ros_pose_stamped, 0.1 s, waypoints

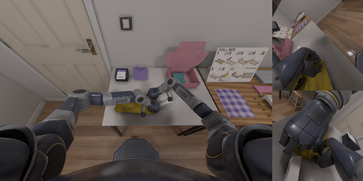R 473 -128 796, 0 0 -100, 0 100 0, 9, tips 16 37 122, 23 62 124, 6 61 124, -10 40 63, -21 39 57. L 374 -127 796, 0 0 -100, 0 100 0, 8, tips 16 -39 121, 23 -62 124, 6 -61 123, -10 -40 63, -21 -39 57. Base. Head 0 56. Camera 104 -1 1486, 56 0 -83, 0 -100 0
right_pose: {position: {x: 0.4725, y: -0.1276, z: 0.7964}, orientation: {x: 0.000, y: -1.000, z: -0.002, w: 0.000}}
right_gripper: {position: 0.0087}
right_thumb: {thumb_x: 0.0155, thumb_y: 0.0375, thumb_z: 0.1217}
right_index: {index_x: 0.0230, index_y: 0.0616, index_z: 0.1239}
right_middle: {middle_x: 0.0063, middle_y: 0.0607, middle_z: 0.1235}
right_ring: {ring_x: -0.0096, ring_y: 0.0402, ring_z: 0.0633}
right_little: {little_x: -0.0207, little_y: 0.0389, little_z: 0.0572}
left_pose: {position: {x: 0.3738, y: -0.1270, z: 0.7962}, orientation: {x: 0.002, y: 1.000, z: -0.001, w: 0.002}}
left_gripper: {position: 0.0075}
left_thumb: {thumb_x: 0.0162, thumb_y: -0.0388, thumb_z: 0.1213}
left_index: {index_x: 0.0231, index_y: -0.0615, index_z: 0.1238}
left_middle: {middle_x: 0.0058, middle_y: -0.0612, middle_z: 0.1231}
left_ring: {ring_x: -0.0098, ring_y: -0.0400, ring_z: 0.0632}
left_little: {little_x: -0.0212, little_y: -0.0394, little_z: 0.0570}
base: {forward: 0.0000, left: 0.0000, turn_left: 0.000}
head: {pan: 0.000, tilt: 0.978}

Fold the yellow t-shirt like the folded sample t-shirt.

right_pose: {position: {x: 0.4724, y: -0.1270, z: 0.7938}, orientation: {x: -0.005, y: -1.000, z: 0.001, w: 0.001}}
right_gripper: {position: 0.0000}
right_thumb: {thumb_x: 0.0169, thumb_y: 0.0483, thumb_z: 0.1180}
right_index: {index_x: 0.0223, index_y: 0.0556, index_z: 0.1225}
right_middle: {middle_x: 0.0058, middle_y: 0.0554, middle_z: 0.1217}
right_ring: {ring_x: -0.0096, ring_y: 0.0403, ring_z: 0.0613}
right_little: {little_x: -0.0199, little_y: 0.0388, little_z: 0.0556}
left_pose: {position: {x: 0.3742, y: -0.1245, z: 0.7930}, orientation: {x: 0.007, y: 1.000, z: -0.001, w: 0.002}}
left_gripper: {position: 0.0000}
left_thumb: {thumb_x: 0.0174, thumb_y: -0.0545, thumb_z: 0.1148}
left_index: {index_x: 0.0220, index_y: -0.0533, index_z: 0.1214}
left_middle: {middle_x: 0.0057, middle_y: -0.0540, middle_z: 0.1199}
left_ring: {ring_x: -0.0098, ring_y: -0.0401, ring_z: 0.0612}
left_little: {little_x: -0.0205, little_y: -0.0393, little_z: 0.0559}
base: {forward: -0.0004, left: 0.0006, turn_left: 0.001}
head: {pan: -0.003, tilt: 0.979}
